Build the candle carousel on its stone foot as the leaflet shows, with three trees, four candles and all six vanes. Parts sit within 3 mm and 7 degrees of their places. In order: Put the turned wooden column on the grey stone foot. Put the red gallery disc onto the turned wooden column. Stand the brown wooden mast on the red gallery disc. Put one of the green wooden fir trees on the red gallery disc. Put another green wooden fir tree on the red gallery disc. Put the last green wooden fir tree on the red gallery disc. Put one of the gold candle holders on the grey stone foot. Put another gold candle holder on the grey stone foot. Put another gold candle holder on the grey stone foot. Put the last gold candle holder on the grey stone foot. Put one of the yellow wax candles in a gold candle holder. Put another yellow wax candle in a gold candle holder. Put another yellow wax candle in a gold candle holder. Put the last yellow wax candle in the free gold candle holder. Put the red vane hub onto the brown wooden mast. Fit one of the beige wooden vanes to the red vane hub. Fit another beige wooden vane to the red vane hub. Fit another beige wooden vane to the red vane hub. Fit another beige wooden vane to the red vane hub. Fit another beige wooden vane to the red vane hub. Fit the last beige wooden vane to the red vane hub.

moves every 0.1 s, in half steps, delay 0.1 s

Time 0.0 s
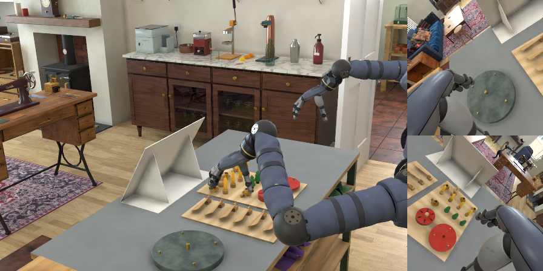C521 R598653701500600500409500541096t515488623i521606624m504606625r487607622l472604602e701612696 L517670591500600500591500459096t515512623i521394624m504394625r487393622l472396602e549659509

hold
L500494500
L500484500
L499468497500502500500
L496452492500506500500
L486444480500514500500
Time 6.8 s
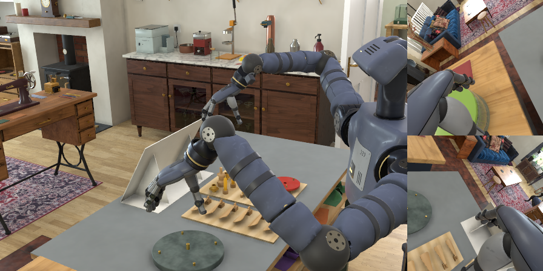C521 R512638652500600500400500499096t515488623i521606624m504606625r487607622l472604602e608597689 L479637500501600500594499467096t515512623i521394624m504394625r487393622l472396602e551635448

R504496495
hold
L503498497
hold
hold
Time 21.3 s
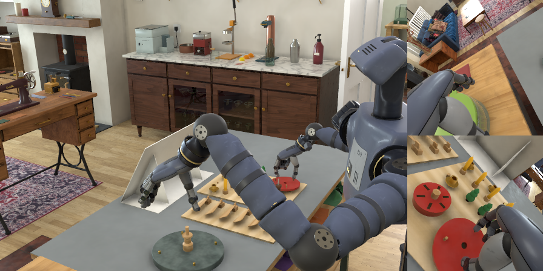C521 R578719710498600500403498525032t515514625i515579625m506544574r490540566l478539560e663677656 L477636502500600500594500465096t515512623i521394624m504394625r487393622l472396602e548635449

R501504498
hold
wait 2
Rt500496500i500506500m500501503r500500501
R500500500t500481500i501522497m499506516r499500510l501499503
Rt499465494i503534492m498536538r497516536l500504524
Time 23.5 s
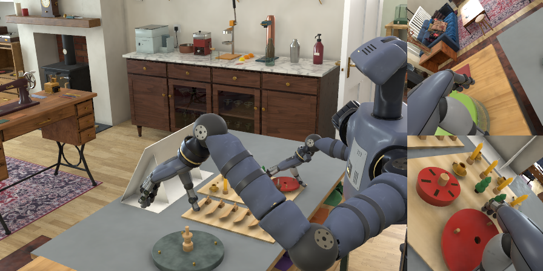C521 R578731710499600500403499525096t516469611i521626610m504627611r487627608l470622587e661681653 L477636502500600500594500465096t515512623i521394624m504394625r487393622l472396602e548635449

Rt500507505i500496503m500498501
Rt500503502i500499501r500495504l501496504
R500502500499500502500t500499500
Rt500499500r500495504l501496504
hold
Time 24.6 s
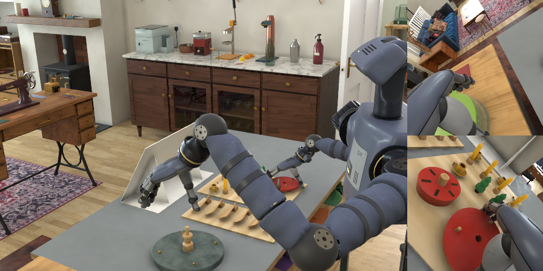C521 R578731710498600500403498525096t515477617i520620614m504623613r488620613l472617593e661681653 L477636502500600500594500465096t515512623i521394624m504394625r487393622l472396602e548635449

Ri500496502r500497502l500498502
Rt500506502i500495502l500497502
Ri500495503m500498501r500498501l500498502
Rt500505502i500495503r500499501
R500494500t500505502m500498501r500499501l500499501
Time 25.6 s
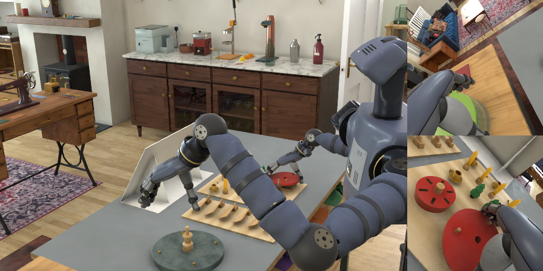C521 R577721709498600500403498526096t516482618i521618617m504616617r488614617l472611597e663678655 L477636502500600500594500465096t515512623i521394624m504394625r487393622l472396602e548635449

R439418463m500499501r500498501l500499501
R421426448t500507503i500493503m500498501l500498501
R407438439
R399448431
R399458427
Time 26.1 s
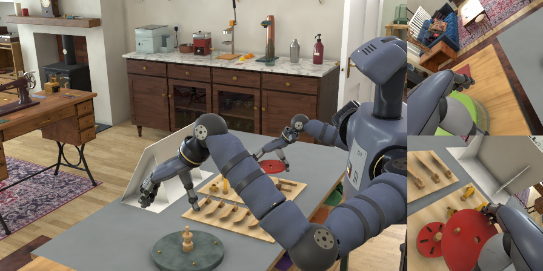C521 R555703695498600500403498525096t516481619i521617617m504615618r488613618l472609599e653676667 L477636502500600500594500465096t515512623i521394624m504394625r487393622l472396602e548635449

R398466423
R400472419
R401476415
R405480410
R408484407
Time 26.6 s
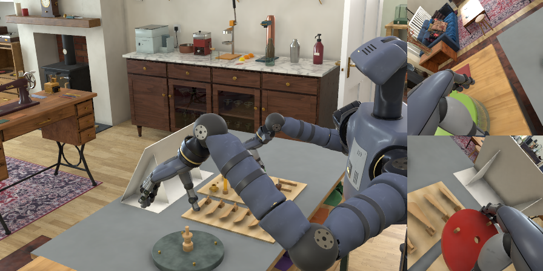C521 R531696676498600501403498525096t516482619i521617617m504615618r488613618l472609599e634673678 L477636502500600500594500465096t515512623i521394624m504394625r487393622l472396602e548635449

R415486407i499494503m500498502r500499501
R423490408
R428492406e388520480
R428494399497500501500t500509503i499492504m500497501r500499501l500499501e383548453
R428494389
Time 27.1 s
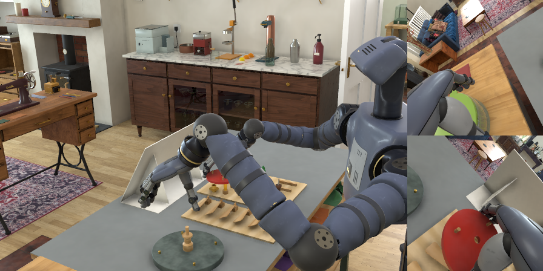C521 R508693649499600500403498526096t516482619i520617617m504615620r488612619l471609599e598672681 L477636502500600500594500465096t515512623i521394624m504394625r487393622l472396602e548635449

R432496384
R437498381
R441504381
R445508382
R449514383
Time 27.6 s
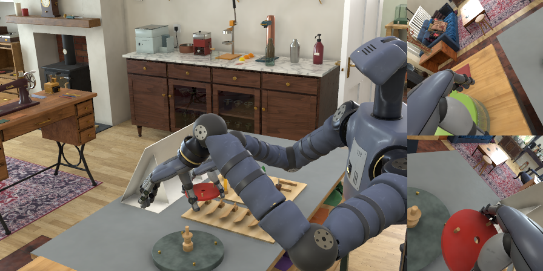C521 R491694618499600500403499526096t516482619i520618618m504615620r488611620l472608600e570682659 L477636502500600500594500465096t515512623i521394624m504394625r487393622l472396602e547635449

R454522392
R461532407i500493503m501497501r500499500
R471538428
R481542453
R490542475
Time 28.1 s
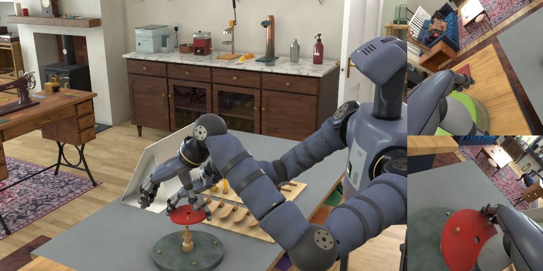C521 R481701596498600500403498526096t516482619i521618618m504615620r488611619l472608600e561684642 L477637501500600500594500465096t515512623i521394624m504394625r487393622l472396602e548635449

R497532490
R501518498
R500508500
hold
Rt498508502i499494502m500496501r500498501
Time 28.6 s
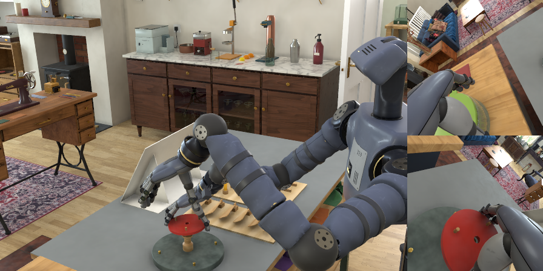C521 R480707594498600500403498526096t516482619i521618618m505615620r488611619l472608600e562687640 L477636502500600500594500465096t515512623i521394624m504394625r487393622l472396602e548635449

hold
R501500503501500503500i499494503r500497501
R501504504502498507500
R499508504501498509500
R499514502
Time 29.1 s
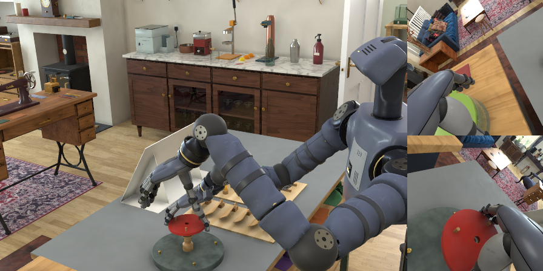C521 R480708595494600501403494525096t515483619i520618617m504615620r488610620l472608600e563687641 L477636502500600500594500465096t515512623i521394624m504394625r487393622l472396602e548635449

R500518500501500503500
R500520500t499507502i500493503m500496501r501496501
R500522500
R500522500e505500504
R500520500
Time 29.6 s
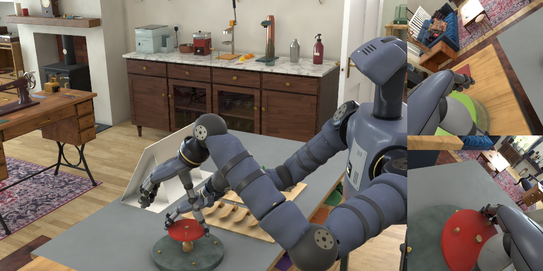C521 R480714595493600501403493525096t516483619i521618618m504615620r488610620l472608600e565689641 L477636502500600500594500465096t515512623i521394624m504394625r487393622l472396602e548635449

R500514500
R502512501
hold
hold
hold
hold
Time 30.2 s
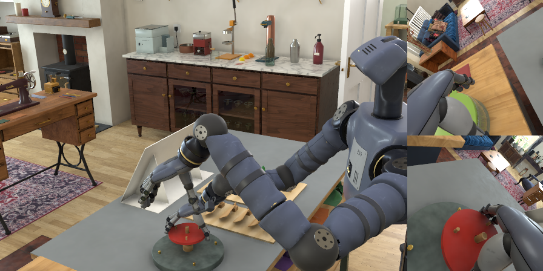C521 R480716595493600501403493525096t516482619i521619617m504615620r488610620l472608600e566689641 L477636502500600500594500465096t515512623i521394624m504394625r487393622l472396602e548635449

hold
R500500500t499504501i500496502m500498501r500498501
Rt500501500i500499500m500499500r500499500
Rt500499499i500501499m500501499r500501499l500501499
Rt499497499i500502498m500502498r500502498l500503498
Rt505496498i500503497m500504497r500504498l500504497
Rt502494497i500505496m500506495r500509494l500508493
Rt499491495i500506496m500507495r500510493l499510491
Rt495492494i500503497r500509494
Rt497494496i500501499m500503498r500506496
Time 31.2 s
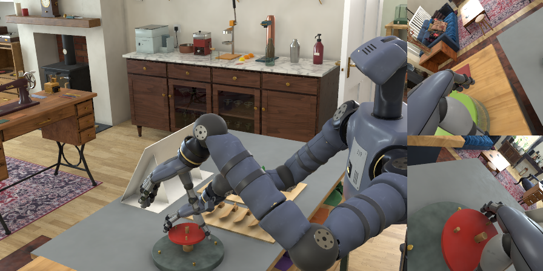C521 R480716595493600501403493525096t517472615i521625612m504623614r488621612l471619590e566689641 L477636502500600500594500465096t515512623i521394624m504394625r487393622l472396602e548635449

R500498500i500499500
R500492500
R500482500r500501499
R500468500
R500456500
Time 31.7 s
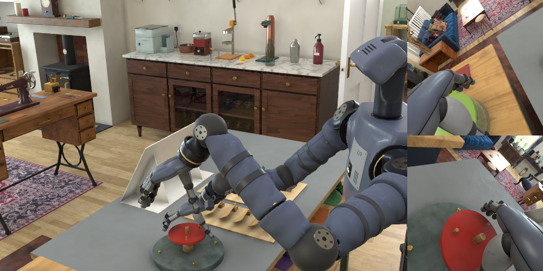C521 R480714595493600501403493525096t515469612i521624611m504625613r488625609l470621589e565688641 L477636502500600500594500465096t515512623i521394624m504394625r487393622l472396602e548635449

R500456500
R501462498
R501472498
R500482500
hold
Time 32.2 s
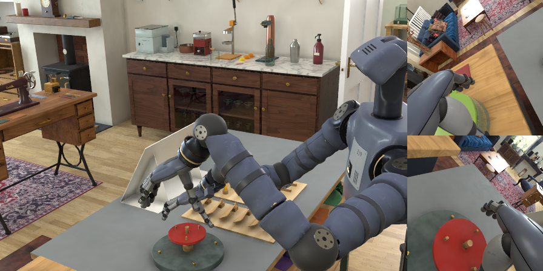C521 R480704595493600501403493525096t515469612i521624611m504625613r488626609l470621589e562686641 L477636502500600500594500465096t515512623i521394624m504394625r487393622l472396602e548635449

hold
hold
Ri500499501m500499501
Rt500504503i498495505m499485503r500491504l500499501
Rt500510508i496489509m500444497r500455507l502479514
Rt499516510i495484510m501429476r501423483l505443514
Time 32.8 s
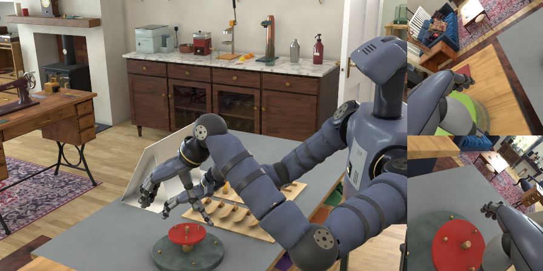C521 R480704595493600501403493525096t515473615i519620616m504601616r487609615l471615594e562686641 L477636502500600500594500465096t515512623i521394624m504394625r487393622l472396602e548635449

Rt503515507i497486507m502444463r502431459l508424484
Rt500510504i498491504r501464454l506445457
Ri499497501m501493486
Rm501498493r501499493l501498484
Rm501498494r500500498
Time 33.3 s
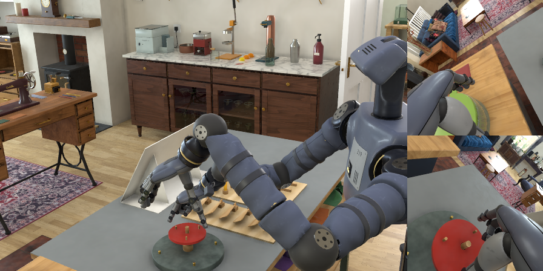C521 R480704595493600501403493525072t515488623i515606624m506545579r490540568l478539563e562686641 L477636502500600500594500465096t515512623i521394624m504394625r487393622l472396602e548635449

R500494500t500511501i499487502r500500498l500500497
R500484500i500482502
R501470503t500513501i500485501
R502454505t500512500i500489500
R510442519498498499500t500512500i500489500
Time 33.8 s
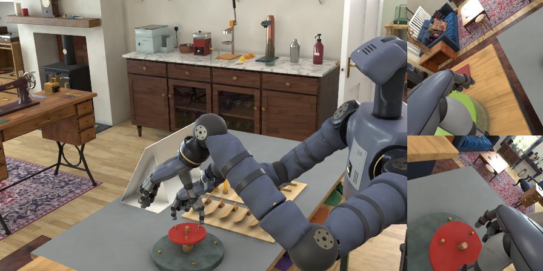C521 R480698595493600501403493525046t515504625i515586626m507543574r490540566l478539560e560684641 L477636502500600500594500465096t515512623i521394624m504394625r487393622l472396602e548635449

R522438544498492499500t500511500i500489500e503478546
R534444570498488499500t500511500i500495500
R542456588496482501500t500504500
R549470592492478497500t500502499i500495499r500500499l501500499
R553480594492478497500t501500500i500497500l501500500
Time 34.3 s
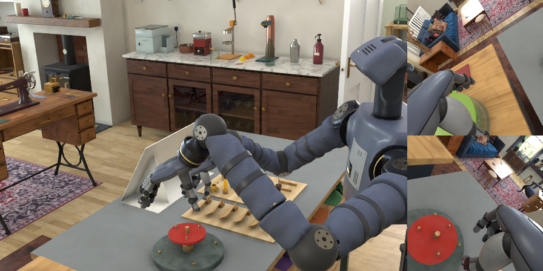C521 R488686611493600498401493514029t515516625i515577626m507543574r490540566l478539560e564680654 L477637502500600500594500465096t515512623i521394624m504394625r487393622l472396602e548635449

R556488593492478497500t500501500
R561494590494478498500t501507499i501494499m500500499r500501499l500500499
R567496586494478498500t500501500i500499500m499500500r500500501l500501500
R571498581495478496500t500501500i500501500r500500501l500500501
R574500578493478495500m500500501l500500501
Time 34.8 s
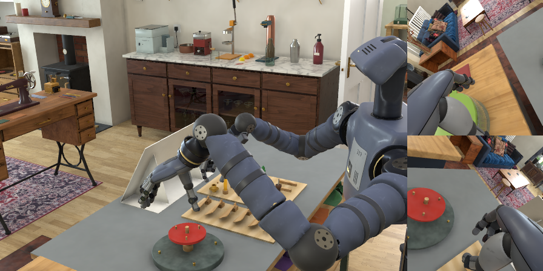C521 R506683636496599490400496492024t515519624i515572625m506543574r490540566l479539559e594672680 L477636502500600500594500465096t515512623i521394624m504394625r487393622l472396602e548635449

R580502572493476495500e613466541
R585504565495476496500e606488518
R589506558495478496500e596516493
R592510553495478496500
R595512549494478494500
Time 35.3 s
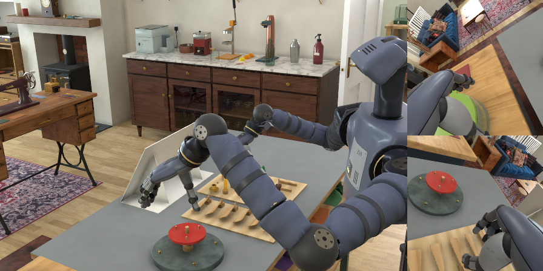C521 R529684652501599485404497472025t515519624i515574625m506543574r490540566l478539560e622671682 L477636502500600500594500465096t515512623i521394624m504394625r487393622l472396602e548635449

R598514546495478492500
R600518541496478492500
R596522535496480494500
R587526530496484494500
R574532525498490495500
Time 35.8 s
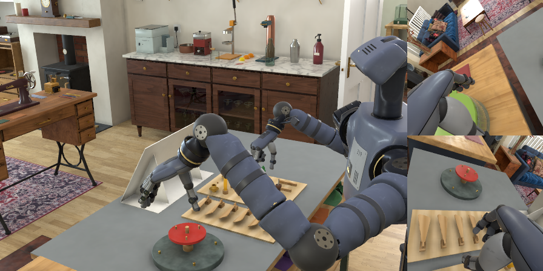C521 R555688662507598482411498455025t515519624i515574625m506543574r490540566l478539560e640678672 L477636502500600500594500465096t515512623i521394624m504394625r487393622l472396602e548635449

R556536516499494496500
R535534509
R518526504
R506518502
hold
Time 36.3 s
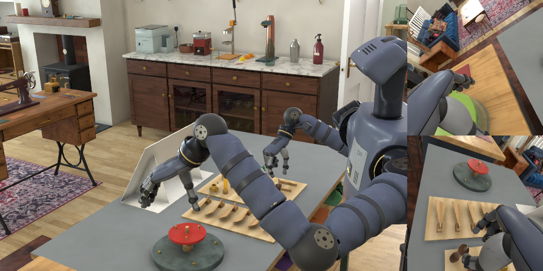C521 R563695665509598482412500452025t515519624i515574625m506543574r490540566l478539560e646681667 L477636502500600500594500465096t515512623i521394624m504394625r487393622l472396602e548635449

hold
hold
R500510500t500505500i500496500
R501522498500498500500
R501540498i500496500
R500552500t500504500i500496500
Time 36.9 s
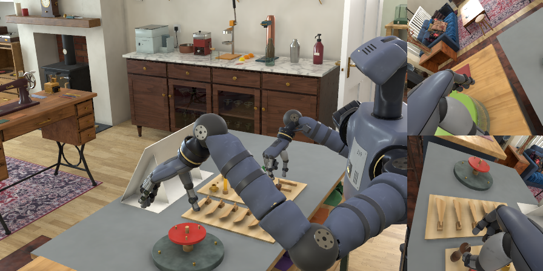C521 R563698665510598482412500452020t515523624i515571625m506543574r490540566l478539560e647681666 L477636502500600500594500465096t515512623i521394624m504394625r487393622l472396602e548635449

R500554500i500496500
R500550500t500503500i500496500
R500536500t500504500i500496500
R500522500i500496500
R500510500t500504500i500495500
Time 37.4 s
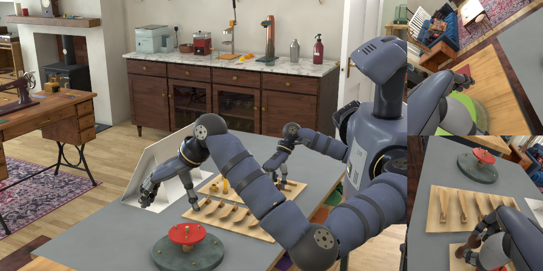C521 R563711665510598482413500451011t516528624i516565625m506543574r490540566l478539560e649684661 L477636502500600500594500465096t515512623i521394624m504394625r487393622l472396602e548635449

Rt499504500i500495500
Ri500495500
Rt499504500i500495500
Rt500502499i500497499
Rt501508498i501492497m500500498r500500498l501500498
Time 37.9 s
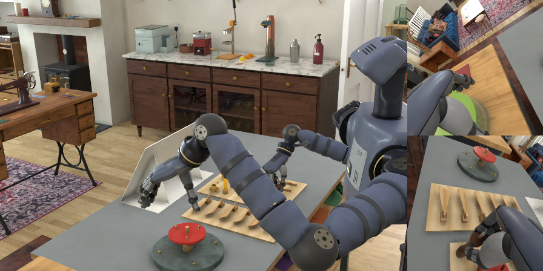C521 R563712665510598482413500452005t515531625i516559626m506543574r490540566l478539560e649685661 L477636502500600500594500465096t515512623i521394624m504394625r487393622l472396602e548635449

R500498500t502513496i502488495m500500497r500500497l501500497
R500490500t502514495i502487495m500500497r500500497
R500480500t502515495m500500497r500500497l501500497
R498468499m500500497r500500497
R495460496m500500497r500500497l501500498
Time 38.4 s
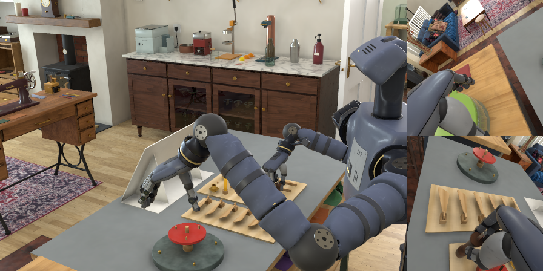C521 R563709665510598482413500452003t515533624i516558625m506544570r490540562l479539556e648684662 L477636502500600500594500465096t515512623i521394624m504394625r487393622l472396602e548635449

R479452482m500500497r500500497l500500498
R459450466
R439452450498502499500m500500497r500501497l500500498
R428456440498504499500
R424462434500504500500m500500497l500501498
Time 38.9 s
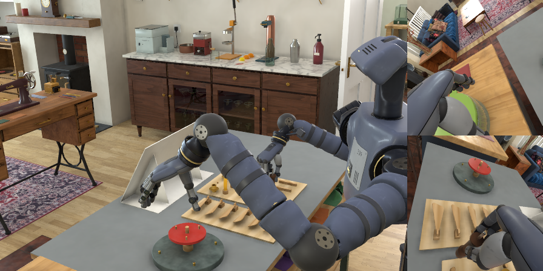C521 R553697657510598481412500452003t515533624i516558625m507544566r490540558l479539553e637681671 L477636502500600500594500465096t515512623i521394624m504394625r487393622l472396602e548635449

R424468434
R422470433499504502500t502514496m500501498r500501499l500501499
R420472433
R420474433499504502500e403480522
R418476432499504502500r499501499l500501499e397488507
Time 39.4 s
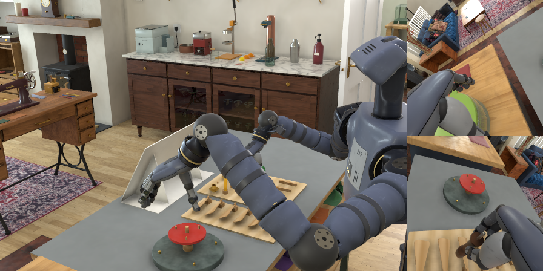C521 R532689639510598482411501455004t515533624i516558625m507545563r490541557l478541551e614675680 L477636502500600500594500465096t515512623i521394624m504394625r487393622l472396602e548635449

R418478432499504502500e394496493
R418480432499504502500e393504478
R419480430499504502500e392512463
R417480429499504502500
R417482429499504502500
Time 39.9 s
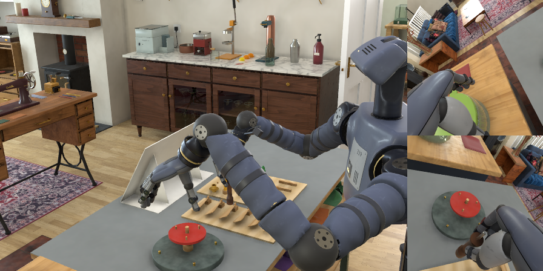C521 R511683621509598482409501458004t515533624i516558625m507545563r490542556l478541551e585675674 L477636502500600500594500465096t515512623i521394624m504394625r487393622l472396602e548635449

R417486429
R420488428499504502500
R420492428
R424498434499502504500
R434506442
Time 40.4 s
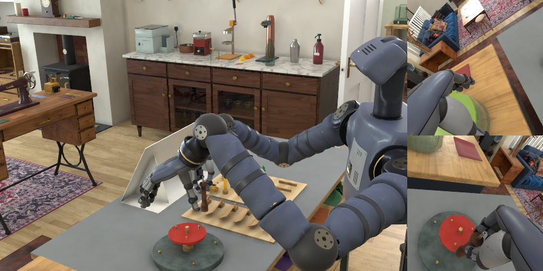C521 R489680603508598481408500460004t515533624i516558625m507545563r490542556l478541551e562675658 L477636502500600500594500465096t515512623i521394624m504394625r487393622l472396602e548635449

R450518456499502502500
R467526469
R483526483
R493520495
hold
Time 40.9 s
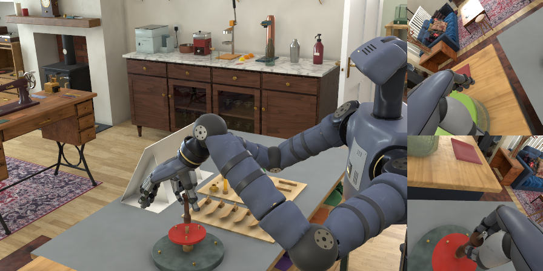C521 R479685595508598481408500461004t515533624i516558625m507545563r490542556l478541551e558676651 L477636502500600500594500465096t515512623i521394624m504394625r487393622l472396602e548635449

hold
hold
R503508499502500501500
R503514499501500503500
R502520501
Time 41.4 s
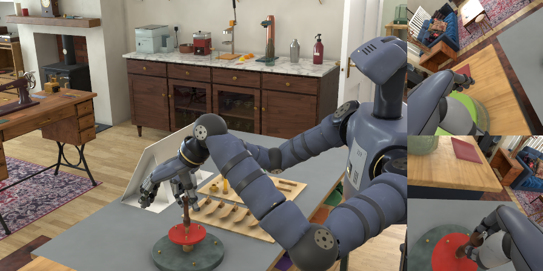C521 R479687595507598481408499461004t515533624i516558625m507545563r490542556l478541551e558676651 L477636502500600500594500465096t515512623i521394624m504394625r487393622l472396602e548635449

R502520501
R500522500
R500522500
R500518500
R500514500
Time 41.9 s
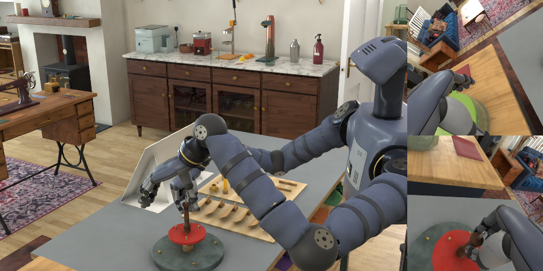C521 R479693595506598481408498461004t515533624i516558625m507545563r490542556l478541551e561679651 L477636502500600500594500465096t515512623i521394624m504394625r487393622l472396602e548635449

R500508500
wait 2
Rt501507498i501493498
R500500500t500499500i500499500
Rt500498500i500501500
Rt500497500i500503500
Rt500497500i499504500
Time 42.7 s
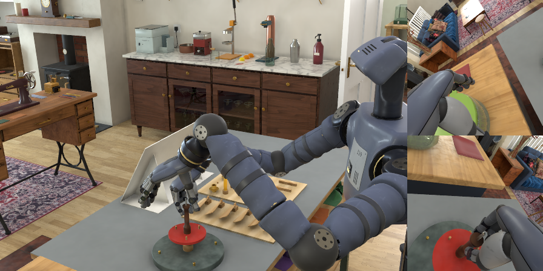C521 R479694595506598481408498461008t515530624i516560625m507545563r490542556l478541551e561679651 L477636502500600500594500465096t515512623i521394624m504394625r487393622l472396602e548635449

Rt500493500i499509500m500500502r500499502l500499501
Rt500493500i500510500m500500504r500499506l501498505
Rt500494500m500499504r500499505l500499504
Ri500504500m500499507l500499503
R500498500t500497500i500503500m499499507r500500502l501499504
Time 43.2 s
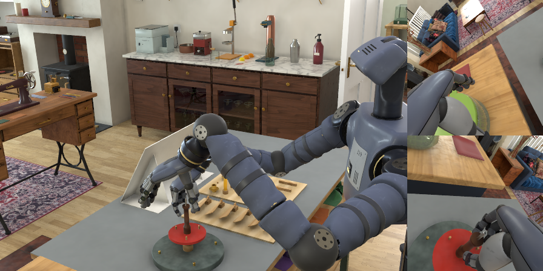C521 R479694595506598481408498461020t515522624i515571625m507544567r490541561l478540555e561679651 L477636502500600500594500465096t515512623i521394624m504394625r487393622l472396602e548635449

R500488500t500494500i500506500r500500502l501499504
R502474501m500500502r500500502
R503456503m500500501r500500502
R505440508r500500502l500500501
R516426531502500501500r500500502
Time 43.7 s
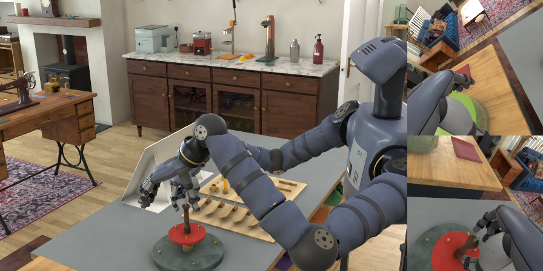C521 R480685596506598481408498461029t515516624i515577625m506543574r490541564l478539559e559676652 L477636502500600500594500465096t515512623i521394624m504394625r487393622l472396602e548635449

R531424560
R549444588504500499500
R559470607506500500500
R564494617506500500500
R565510619504502501500
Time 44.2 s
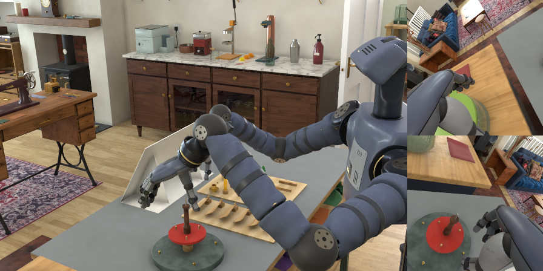C521 R491673615505599485408499462029t515516624i515577625m506543574r490541566l478539559e565671664 L477636502500600500594500465096t515512623i521394624m504394625r487393622l472396602e548635449

R564520617504502501500e601494569
R563526614506500500500e604492559
R563532612506500500500e607486552
R563536612506500500500e608484542
R561540612506500500500e603492527
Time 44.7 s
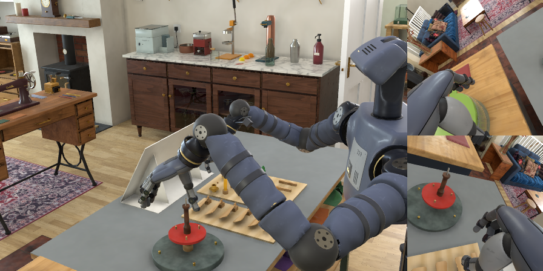C521 R508679646503599489407499463029t515516624i515577625m506543574r490541566l478539559e592669681 L477636502500600500594500465096t515512623i521394624m504394625r487393622l472396602e548635449

R560540611506502500500e592504510
R560542611508502501500e580516497
R560544611
R560548611506500500500
R560548609506500500500
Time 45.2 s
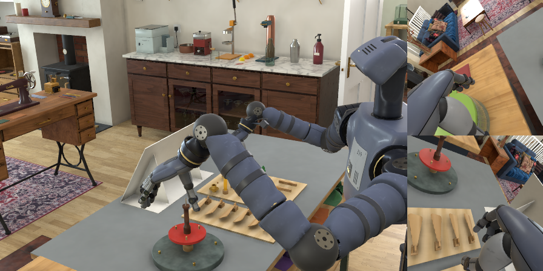C521 R524690676501600494407499463029t515516624i515577625m506543574r490541566l478539559e616671683 L477637502500600500594500465096t515512623i521394624m504394625r487393622l472396602e548635449

R559552607506502500500
R556554603506502500500
R550554591506500500500
R541552575504500499500
R531548556
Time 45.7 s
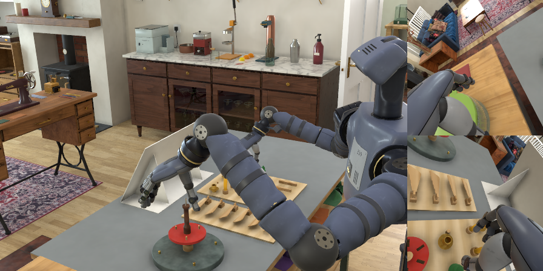C521 R539705704500600499407499464029t515516624i515577625m506543574r490541566l478539559e627675679 L477636502500600500594500465096t515512623i521394624m504394625r487393622l472396602e548635449

R520544537
R511534521
R504522508
R500510500
hold
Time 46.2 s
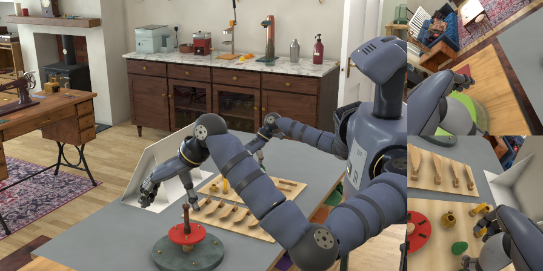C521 R542712710500600500407500464029t515516624i515577625m506543574r490541566l478539559e627677678 L477636502500600500594500465096t515512623i521394624m504394625r487393622l472396602e548635449

hold
hold
R503510499t500504500i500496500
R503522499502500501500t500505500i500495500
R501538498i500495500
R500544500t500504500i500495500
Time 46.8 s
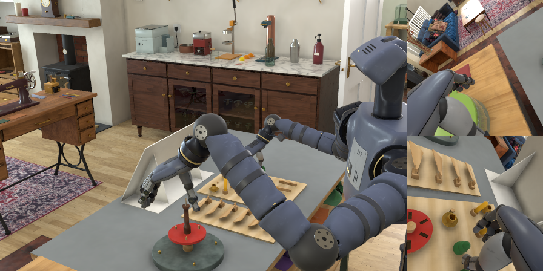C521 R543715709500600501407500464024t515520624i515574625m506543574r490541566l478539559e628678676 L477636502500600500594500465096t515512623i521394624m504394625r487393622l472396602e548635449

R500536500t500503500i500495500
R500522500t500503500i500495500
R500510500t500503500i500495500
Rt500504500i500495500
Rt500504500i500495500
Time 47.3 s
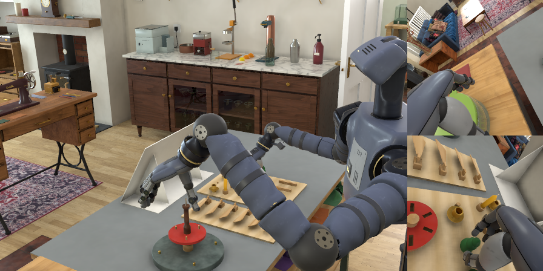C521 R543722709500600501407500464016t515524624i516566626m506543574r490541566l478539559e627680675 L477636502500600500594500465096t515512623i521394624m504394625r487393622l472396602e548635449

Rt500504500i500495500
Rt500504500i500495500
Rt500504500i500494500
R500498500t500503499i500495498
R500490500t500508498i501492497m500500497r500500498l501501498
